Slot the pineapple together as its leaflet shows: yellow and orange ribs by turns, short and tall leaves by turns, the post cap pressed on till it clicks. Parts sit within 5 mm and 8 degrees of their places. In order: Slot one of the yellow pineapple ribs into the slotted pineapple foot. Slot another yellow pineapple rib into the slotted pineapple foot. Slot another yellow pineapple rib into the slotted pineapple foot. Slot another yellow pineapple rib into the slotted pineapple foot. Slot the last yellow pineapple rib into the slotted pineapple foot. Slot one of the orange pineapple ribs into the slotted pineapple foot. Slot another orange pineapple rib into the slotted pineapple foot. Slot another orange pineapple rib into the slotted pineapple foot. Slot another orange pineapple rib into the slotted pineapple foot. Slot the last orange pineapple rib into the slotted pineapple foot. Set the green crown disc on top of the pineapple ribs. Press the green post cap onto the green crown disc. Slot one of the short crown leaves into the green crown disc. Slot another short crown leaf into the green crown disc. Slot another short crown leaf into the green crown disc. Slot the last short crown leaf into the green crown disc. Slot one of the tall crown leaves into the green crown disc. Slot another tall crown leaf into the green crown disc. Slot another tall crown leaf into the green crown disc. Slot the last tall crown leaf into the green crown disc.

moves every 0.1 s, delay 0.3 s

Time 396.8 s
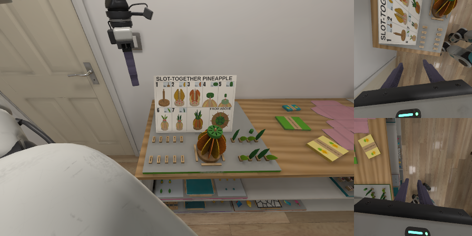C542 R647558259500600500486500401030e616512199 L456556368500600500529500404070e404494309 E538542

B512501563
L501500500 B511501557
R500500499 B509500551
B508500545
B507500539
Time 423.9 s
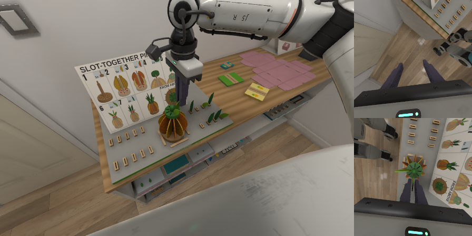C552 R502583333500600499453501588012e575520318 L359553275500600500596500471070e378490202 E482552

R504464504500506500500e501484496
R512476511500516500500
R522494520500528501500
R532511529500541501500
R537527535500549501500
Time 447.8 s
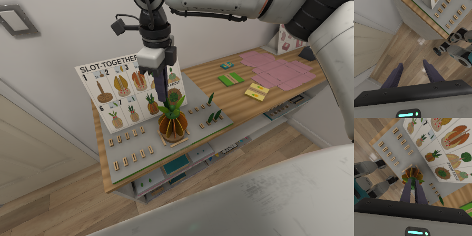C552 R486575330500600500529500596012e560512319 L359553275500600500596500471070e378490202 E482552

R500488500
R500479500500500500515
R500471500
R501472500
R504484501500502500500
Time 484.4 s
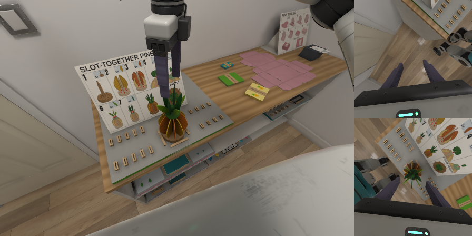C552 R492556327500600500532500595090e565505315 L359553275500600500596500471070e378490202 E482552

R466498459500531500500e471480490
R465500458500531500500e469482489
R471501464499526500500
R481500476499518501500
R489500488500510501500
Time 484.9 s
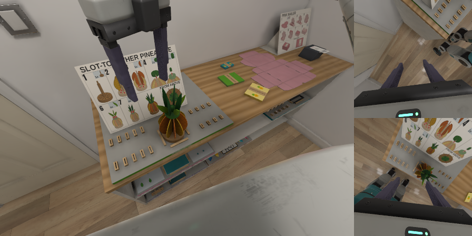C552 R475551306501600500576499565090e551495311 L359553275500600500596500471070e379490202 E482552

R496500495
hold
hold
hold
hold
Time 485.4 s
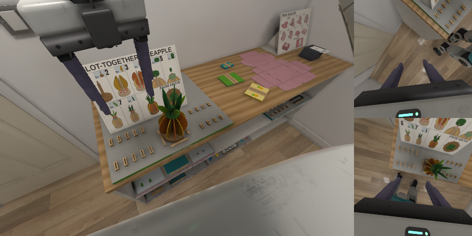C552 R471551301500600500584500554090e545492308 L359553275500600500596500471070e379490202 E482552

hold
hold
hold
hold
hold
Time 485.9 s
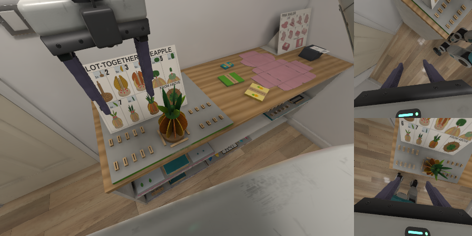C552 R471551301500600500584500555090e545492308 L359553275500600500596500471070e378490202 E482552

hold
hold
hold
hold
hold
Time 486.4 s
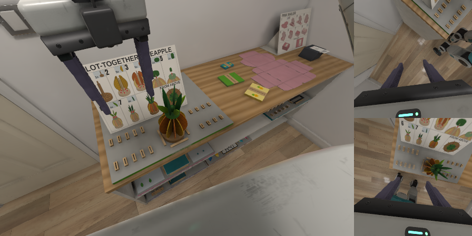C552 R471551301500600500584500555090e545492308 L359553275500600500596500471070e378490202 E482552

done
